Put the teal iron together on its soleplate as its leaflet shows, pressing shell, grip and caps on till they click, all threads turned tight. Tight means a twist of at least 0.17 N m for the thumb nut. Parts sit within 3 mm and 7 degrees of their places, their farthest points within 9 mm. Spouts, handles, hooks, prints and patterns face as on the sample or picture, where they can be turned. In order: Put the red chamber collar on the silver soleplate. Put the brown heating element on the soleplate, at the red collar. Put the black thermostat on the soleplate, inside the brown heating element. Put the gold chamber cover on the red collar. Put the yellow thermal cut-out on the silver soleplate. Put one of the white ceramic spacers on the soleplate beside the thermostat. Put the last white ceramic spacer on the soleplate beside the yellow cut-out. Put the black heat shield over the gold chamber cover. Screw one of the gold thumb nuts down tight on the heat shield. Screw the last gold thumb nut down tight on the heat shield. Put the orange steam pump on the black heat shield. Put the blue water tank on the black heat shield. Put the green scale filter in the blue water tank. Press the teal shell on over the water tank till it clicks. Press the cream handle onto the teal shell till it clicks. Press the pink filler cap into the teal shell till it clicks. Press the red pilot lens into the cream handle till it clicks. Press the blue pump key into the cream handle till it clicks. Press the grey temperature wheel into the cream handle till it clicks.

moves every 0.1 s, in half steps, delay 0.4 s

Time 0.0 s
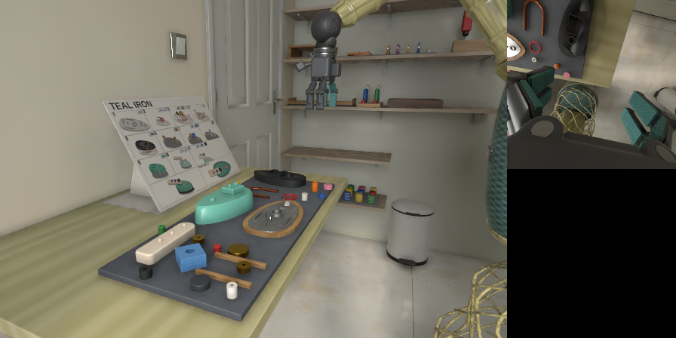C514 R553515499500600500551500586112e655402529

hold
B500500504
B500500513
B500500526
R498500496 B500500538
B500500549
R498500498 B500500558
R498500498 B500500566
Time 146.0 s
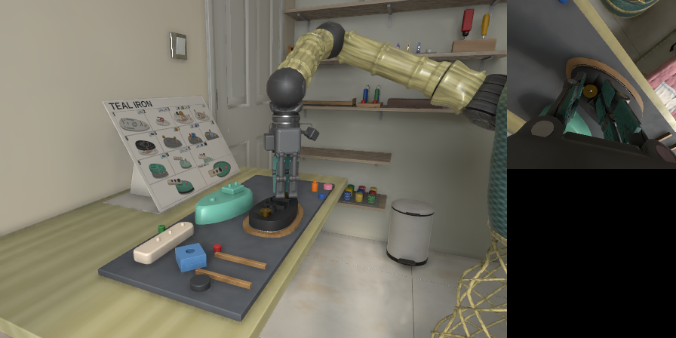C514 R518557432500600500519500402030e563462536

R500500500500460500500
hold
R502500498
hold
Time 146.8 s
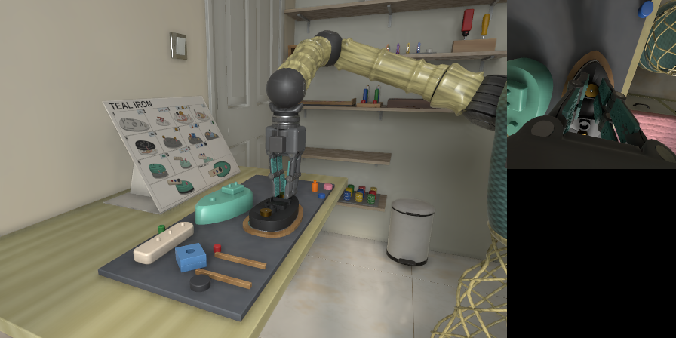C514 R518557432500600500585500447020e562468538

R502500498500560500500e501490494
R502500498500582498500
R502500498500596498500e503482492
R502500498502602500500
R502498498502602500500e505474490
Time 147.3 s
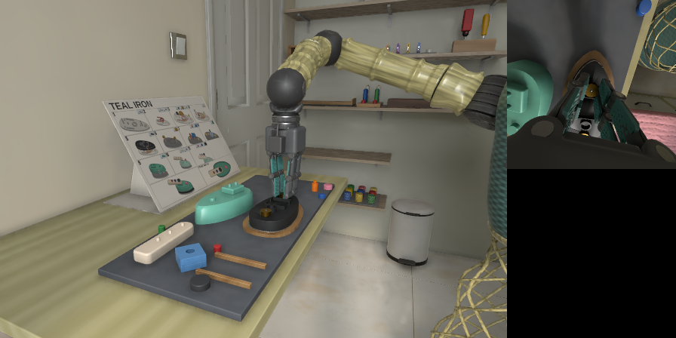C514 R518557432499600500580500440020e563467538

R502498498500602500500
R502498498500604500500e505476488
R502498498502604500500
R502498500502602500500e505474486
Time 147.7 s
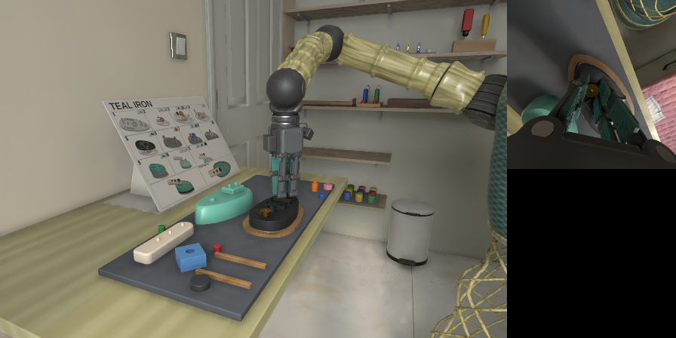C514 R518557432500600500524500403020e563463536

R502498500502602500500
R500498500500602500500e506470482
R500498500500604500500
R500498500500606500500e508466479
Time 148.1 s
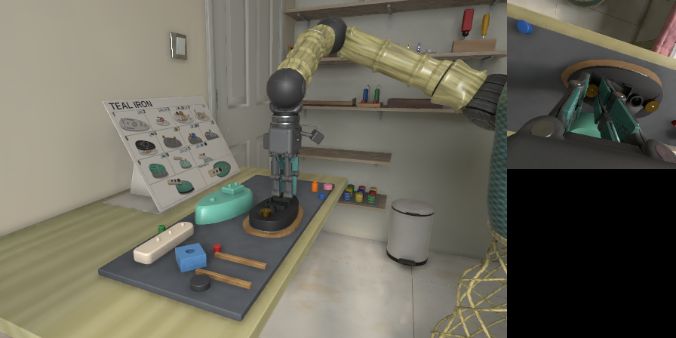C514 R518557432500600500448500414020e564457534

R500498500502606500500
R500498500502606500500e509464473
R500498500500606500500
R500496500500606500500e511462471
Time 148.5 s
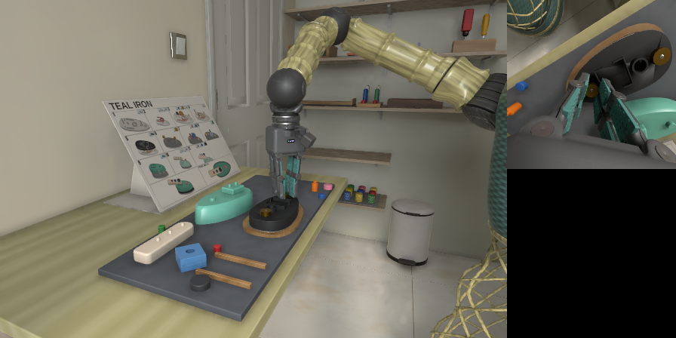C514 R518557432500600500403500476020e566450530

R500496500500606500500
R500496498500608500500e514454461
R500496498502610500500
R500496500502610500500e517452451
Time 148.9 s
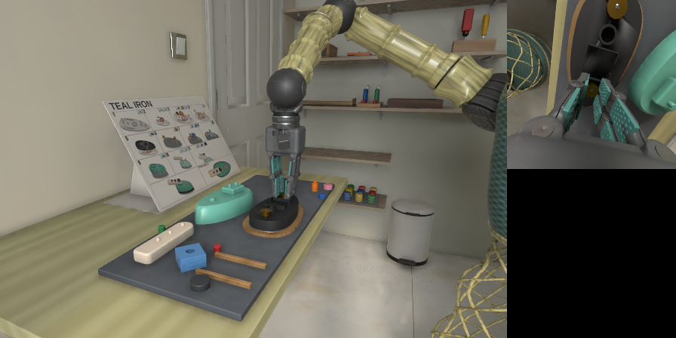C514 R518557432500600500416500554020e568442525

R500496500500612500500
R500496500500616500500e522448440
R500496500500616500500
R500496498500616500500e525448426
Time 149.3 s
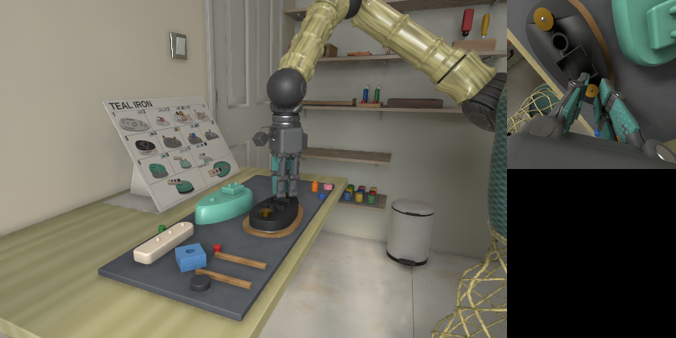C514 R518557431500600500482500598020e571432516

R500496500500618500500e526452422
R498496500500614500500e528456418
R498494500502598500500e525464426
R500494500502572502510
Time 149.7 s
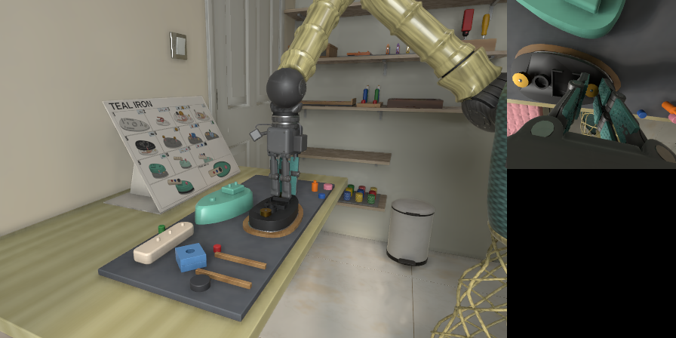C514 R518557432500600500564500577020e576421503

R500492500500518502500
R502490500500460500500e494510540
R502496502500418498500e481528572
R500500502500394498470e474542582
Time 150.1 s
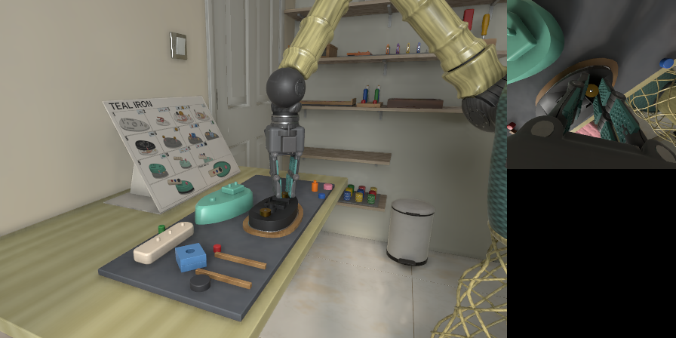C514 R518557432500600500600500505019e581412486

R500502498500384500500e472548584
R502504498500384500500e472552580
R502504500500384500500
R500502500500384500500e475556568
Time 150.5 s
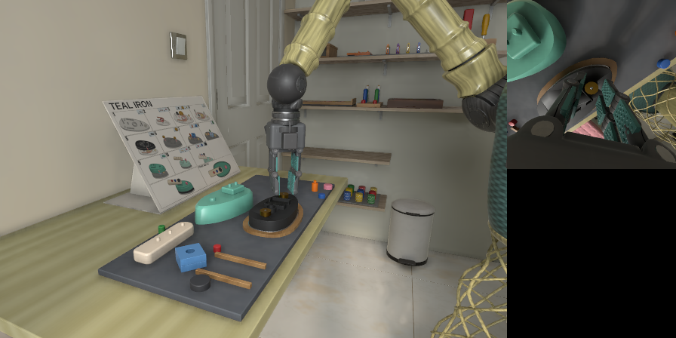C514 R519555432500600500597500524030e580413491

R500500498500386500500
R500502498500388500500e481554552
R502502498500390500500
R502500500500392498500e484548543
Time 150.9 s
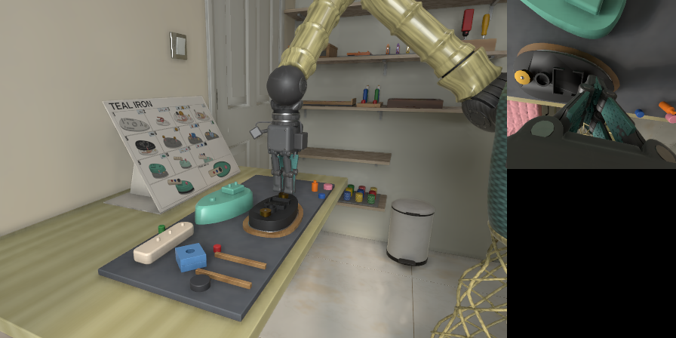C514 R519556432500600500543500590000e575424507

R500498498500394500500
R500502498500394500500e487544533
R502502498500394500500
R500500500500394500500e489540529
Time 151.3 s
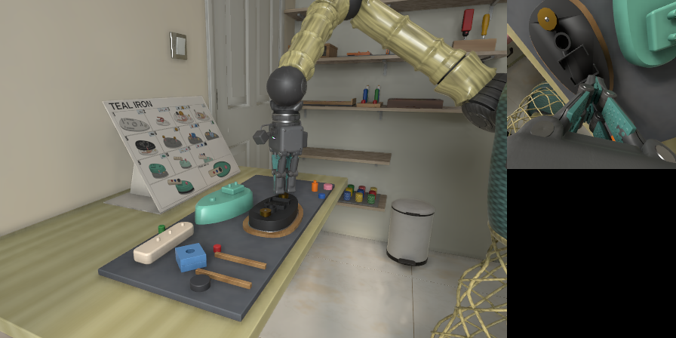C514 R518556432500600500460500592000e571436519

R500498500500394500500
R502500498500394498500e490536521
R502500498500394498500
R500502498498396500500e492534519
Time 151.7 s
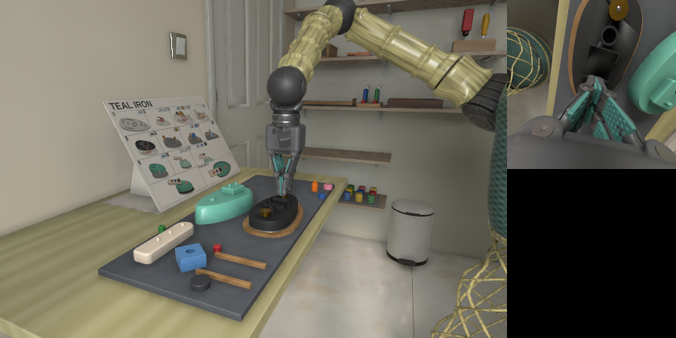C514 R518556432500600500410500543000e568445527

R500500498498398500500
R502500500500398500500e494532518
R500500500500398500500
R500502498498398500500e495528514
